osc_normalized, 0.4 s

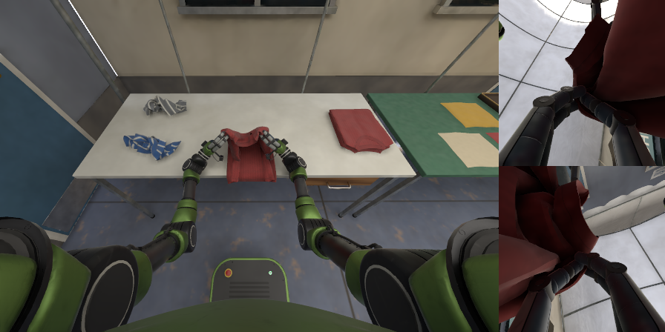R 650 -62 990, 3 70 72, -96 -18 22, 0, tips 0 -6 145, 12 -2 145, -12 7 147. L 641 109 990, 4 -69 72, 96 -17 -22, 0, tips 0 6 145, 12 -3 146, -12 -6 147. Base. Head 0 55. Camera 107 0 1518, 57 0 -82, 0 -100 0

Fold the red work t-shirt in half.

[0.060, 0.116, 0.070, -0.001, 0.157, 0.002, 1.00, 0.000, 0.000, 0.000, 0.000, 0.000, 0.000, 0.000, 0.000, 0.000, 0.061, 0.032, 0.070, 0.000, 0.162, -0.001, 1.00, 0.000, 0.000, 0.000, 0.000, 0.000, 0.000, 0.000, 0.000, 0.000, 0.000, 0.000, 0.000, 0.000, 0.000]
